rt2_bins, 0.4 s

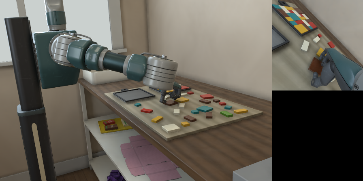R 517 -83 20, 0 1 -100, 98 19 0, 31, tips 16 15 108, 16 79 108, 6 44 75, -10 40 66, -21 39 60. Base. Camera -97 -1101 400, 38 89 -25, 91 -41 -7

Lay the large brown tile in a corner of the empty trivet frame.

0 128 128 126 128 128 128 181 129 131 127 129 124 128 128 128 128 128 128 128 128 128 128 128 128 128
